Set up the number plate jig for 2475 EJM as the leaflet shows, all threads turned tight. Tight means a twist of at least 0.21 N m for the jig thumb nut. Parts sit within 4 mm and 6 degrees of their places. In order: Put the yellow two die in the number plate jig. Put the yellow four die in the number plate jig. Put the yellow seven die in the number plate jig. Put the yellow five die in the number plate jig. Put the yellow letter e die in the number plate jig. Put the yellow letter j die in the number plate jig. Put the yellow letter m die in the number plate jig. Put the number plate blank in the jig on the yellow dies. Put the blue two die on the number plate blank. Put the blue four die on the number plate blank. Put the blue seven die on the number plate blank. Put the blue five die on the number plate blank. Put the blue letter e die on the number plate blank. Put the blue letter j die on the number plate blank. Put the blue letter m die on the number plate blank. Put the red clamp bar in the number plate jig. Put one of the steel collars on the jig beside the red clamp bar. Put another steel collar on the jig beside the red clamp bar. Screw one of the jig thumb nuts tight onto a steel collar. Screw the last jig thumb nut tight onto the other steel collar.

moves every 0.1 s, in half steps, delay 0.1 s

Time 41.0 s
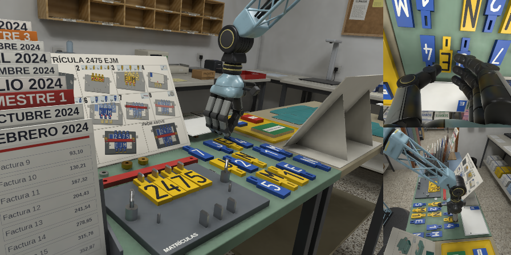C517 R530569488500600500428500430024t500475676i530523678m500523678r470522678e588430416

R502510500
R502518500500500502500
R502526500
R502526500
R500520500
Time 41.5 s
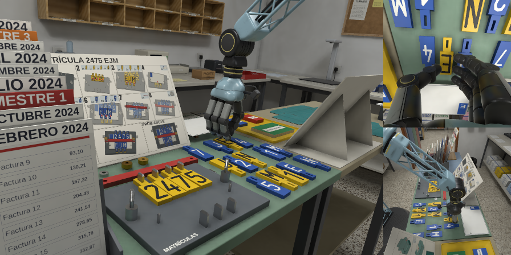C517 R531573488499600500428499430024t500475676i530523678m500523678r470522678e588433417

R500514500t500501500i500498500m500499500r500498500
R500510500t500504500i500495500m500496500r500495500
R500508500i500495500
Rt500504500i500495500m500496500r500495500
Rt500504500i500495500m500496500r500495500
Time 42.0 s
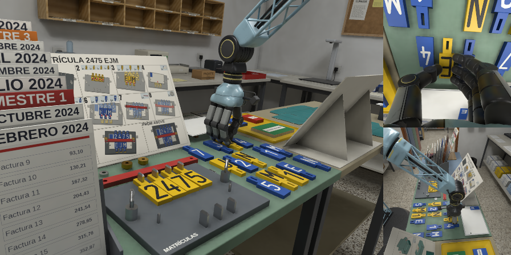C517 R531576488499600500428499430017t500478676i530518678m500519678r470518678e587435418

Rt500505500i500495500m500496500r500495500
Ri500494500m500496500r500495500
Rt500505500i500500499m500496500r500500499
Rt500506498i500496498m500498499r500496498
R500500500t500517492i500490495m500491496r500489495
R498484498t500528485i500483493m500485493r500483493
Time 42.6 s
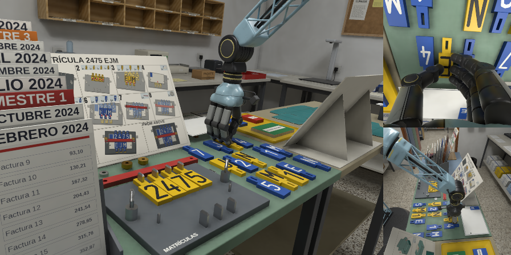C517 R531576488499600500428500430012t500481676i530517679m500516678r470516678e587435417

R495464493t500531483i500481492m500483493r500481492
R481446473
R463444448
R443456426
R436472410
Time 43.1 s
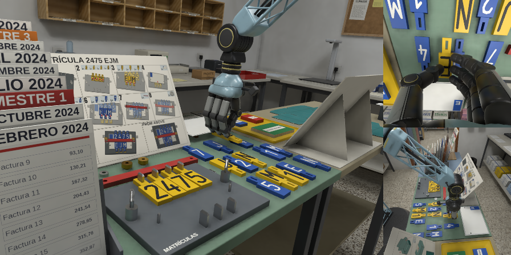C517 R525566481499600500428500430012t500481676i530516678m500516678r470516678e585424411

R438486402
R441490398
R446494395
R451494392
R455496389
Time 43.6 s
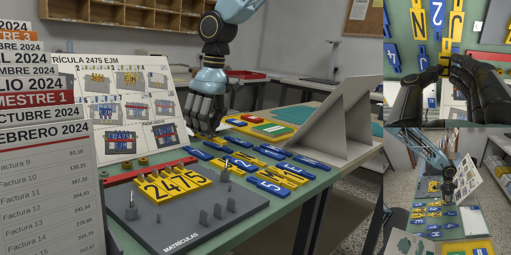C517 R510563455499600500428500430012t500481676i530516678m500516678r470516678e574413401

R458494388
R464494387
R468494386
R475496386
R479494384
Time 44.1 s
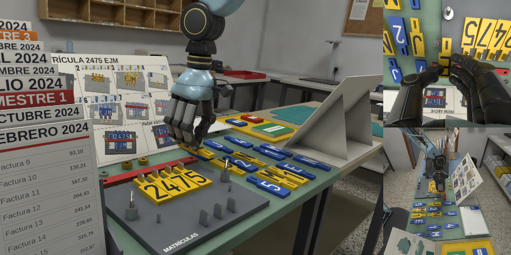C517 R500561423499600501428500430012t500481676i530516678m500516678r470516678e565403388

R486496382
R490494383
R496496382498500498500
R500496383
R505500388
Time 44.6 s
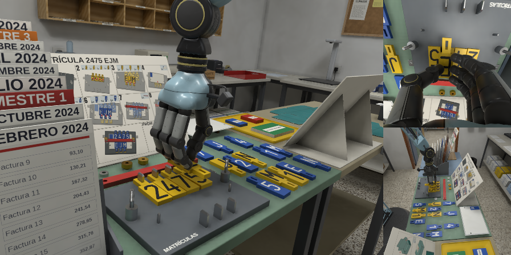C517 R498561393500600500428500431012t500481676i530516678m500516678r470516678e557394373

R509504399
R509512424
R505518450
R503514478500500500500
R501504494
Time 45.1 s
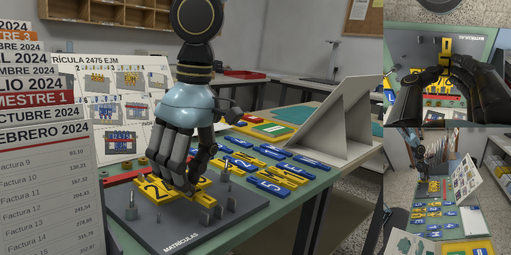C517 R499564375500600500428500431012t500481676i530516678m500516678r470516678e552392364

hold
hold
R498502500500502502500
R498502500502504502500
R500504500
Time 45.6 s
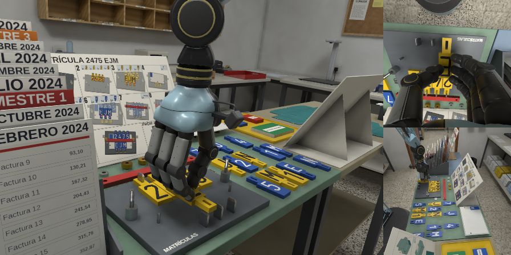C517 R499564375499600501427500432012t500481676i530516678m500516678r470516678e551392364

R500506500
R500510502
R500512502
R500518500
R502522498
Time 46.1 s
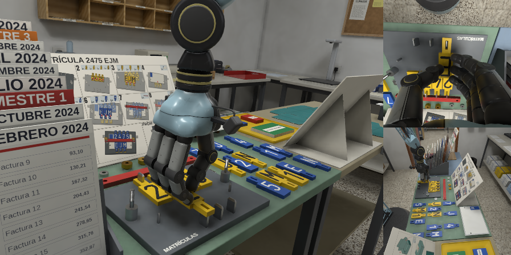C517 R499566375499600501427500432012t500481676i530516678m500516678r470516678e549394364

R500524500
R500524500m500484493
R500518500t500523489i500487495m500488495r500487495
R500510500t500509496i500497498m500497498r500497498
Rt500498500i500504500m500504500r500504500
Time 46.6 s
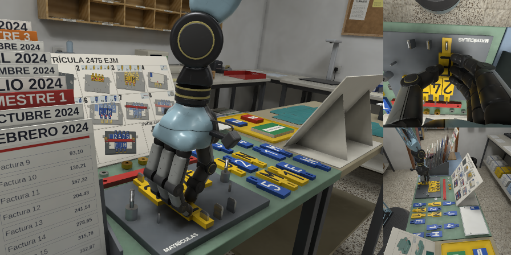C517 R499572375499600501427500432012t500481676i530516678m500516678r470516678e545397365

Rt500496500i500505500m500505500r500505500
Rt500495500i500505500
Rt500497500i500502500m500502500r500502500
R502496500
R501482504t500498500i500502500m500502500r500502500
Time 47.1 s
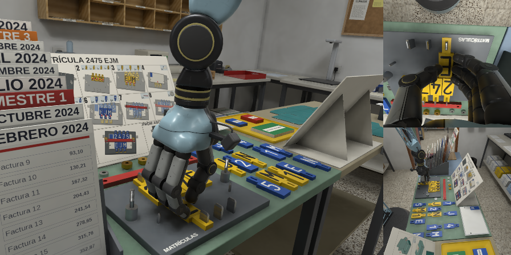C517 R499572375499600501427500432020t500477676i530521678m500521678r470521678e546397365

R501466513
R505462542
R508470574
R514484600
R518492609498500500500
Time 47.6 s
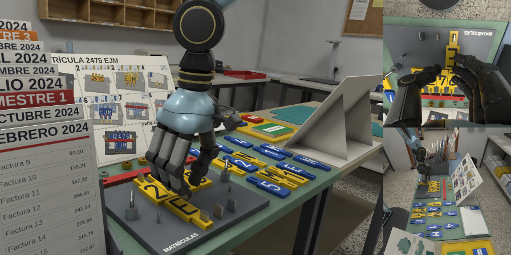C517 R500564386499600501427500432024t500475676i530523678m500523678r470523678e555395371

R526498611
R532502612
R539506609500498500500
R545506607
R553506602
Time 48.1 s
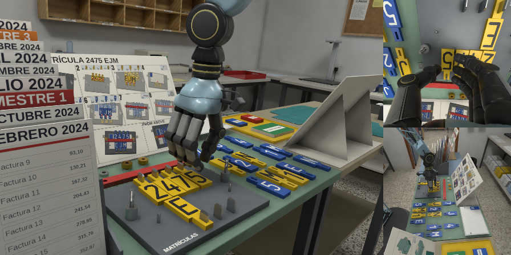C517 R508564414500600500428500431024t500475676i530523678m500523678r470523678e568401387

R556506597500500500500
R560508589
R558512581
R546518558
R529522535
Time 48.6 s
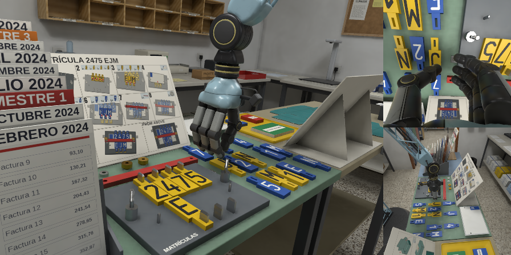C517 R522567437500600500428499431024t500475676i530523678m500523678r470523678e580406398

R513516515
hold
hold
R500498500
hold
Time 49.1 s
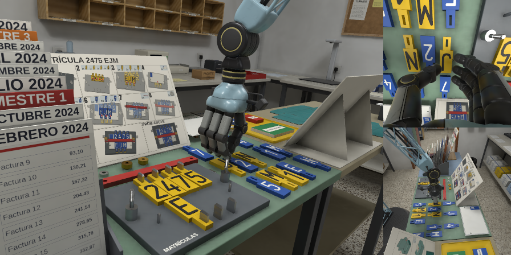C517 R525569440500600500428500431024t500475676i530523678m500523678r470523678e580408399

hold
R500508500500498500500
R500518500
R500526500
R500524500
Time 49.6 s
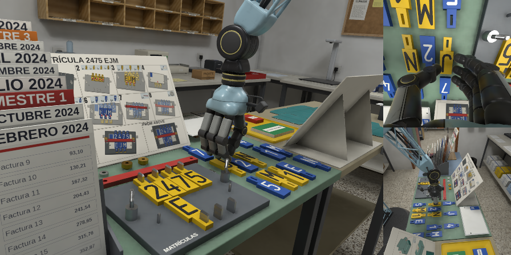C517 R525572441500600500428500430024t500475676i530523678m500523678r470523678e579410400

R500520498
R500516500t500502500i500498500m500498500r500497500
R500510500t500505500i500495500m500495500r500494500
R500506500t500505500i500495500m500495500
Rt500505500i500495500m500495500r500494500
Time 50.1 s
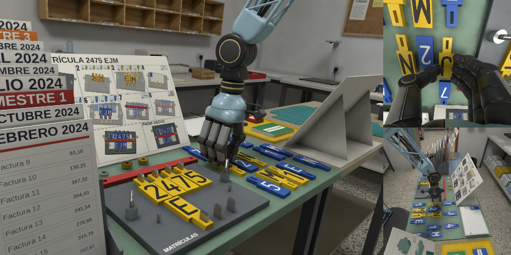C517 R525576441500600500428500430016t500479676i530519678m500518678r470518679e578412402

Rt500505500i500495500m500495500r500494500
Rt500506500i500495500m500495500r500494500
Rt500506500i500499500m500494500r500498499
Rt500507497i500496498m500496498r500495497
Rt500518491i500490496m500490495r500489495
R502500500t500529484i500484493m500484492r500482492
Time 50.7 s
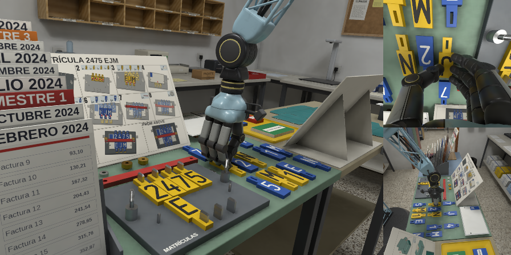C517 R525576440500600500428500430012t500481676i530517679m500516679r470516679e578412401

R502484500t500532483i500482493m500482492r500480492
R500460498i500482492
R494432488
R490416471
R482420445
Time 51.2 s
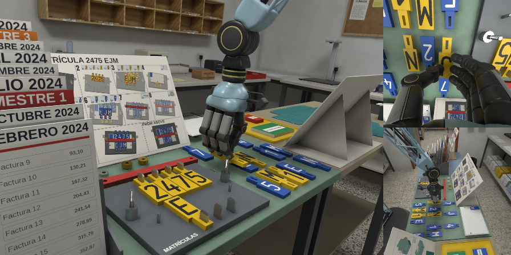C517 R524562437500600500428500430012t500481676i530516678m500516679r470516679e581404396

R473434420
R465458400
R465478394
R464496389
R464502389
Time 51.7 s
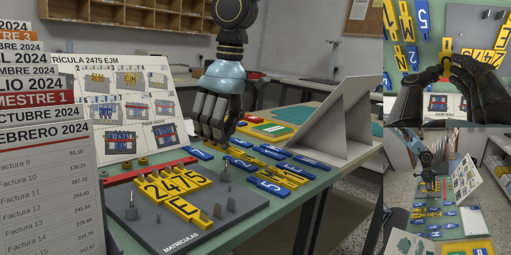C517 R515555411500600500428500430012t500481676i530516678m500516679r470516679e576392381

R464508387
R464510389
R466520396
R471526409
R481534438
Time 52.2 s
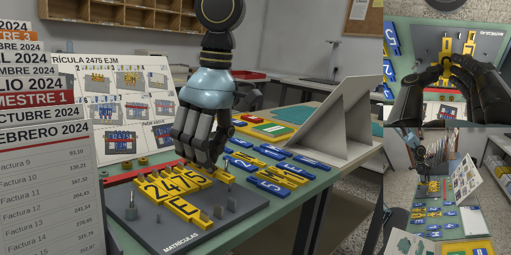C517 R507558387500600500428500430012t500481676i530516678m500516679r470516679e562389370

R490536465
R497524487
hold
R500498500500500500500
hold
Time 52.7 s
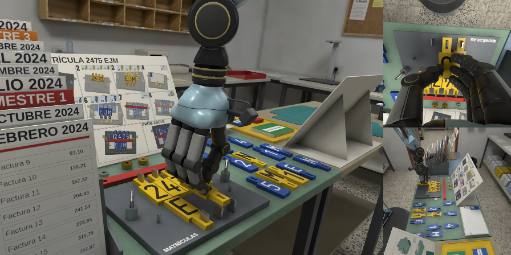C517 R506563382500600500428500430012t500481676i530516678m500516679r470516679e557392369

hold
R502502500502502500500
R502504500
R500510500502502500500
R500514500
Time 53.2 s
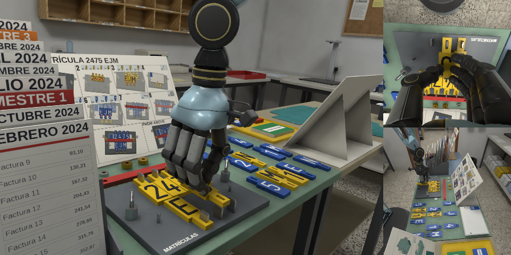C517 R506564382500600501427500431012t500481676i530516678m500516679r470516679e556392368

R500520498
R500524498
R502526500
R502524500t500531483r500481492
R502516500t500524488i500488495m500487494r500486494
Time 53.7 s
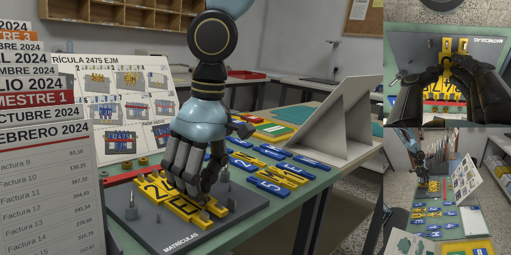C517 R506571382500600501427500431012t500481676i530516678m500516679r470516679e552396370

R500510498t500509496i500497498m500497498r500497498
Rt500498499i500503499m500503499r500504499
Rt500496499i500504499m500504499r500505499
Rt500495500i500504500m500504500
hold
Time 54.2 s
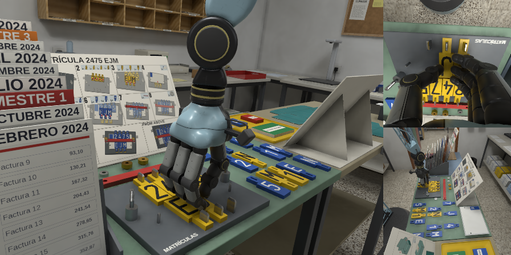C517 R506572382500600501427501431018t500479675i530520677m500520678r470520678e550397370

R502496502m500502500r500502500
R503482503t500498500i500502500m500502500
R511468505
R536464514
R563468529
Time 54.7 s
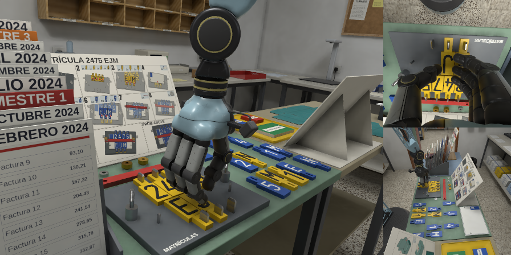C517 R509566383500600501427501431023t500476676i530522678m500522678r470522678e556393369

R584480546
R592490556
R591500562498500500500
R588502565
R584502572
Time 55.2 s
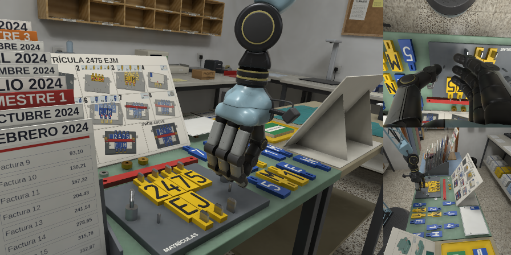C517 R533564399499600501427500431023t500476676i530522678m500522678r470522678e573389377

R579504577500498500500
R574506582
R569508585
R559510583498500498500
R550512579
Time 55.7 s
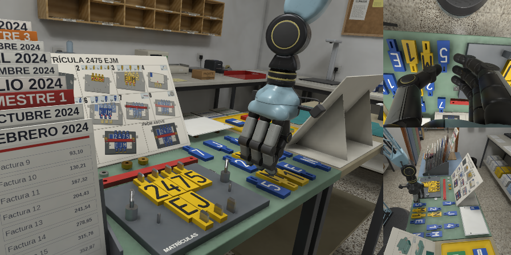C517 R551566420500600500428500431023t500476676i530522678m500522678r470522678e591393388

R536518559
R520520537
R509514514
R503506507
hold
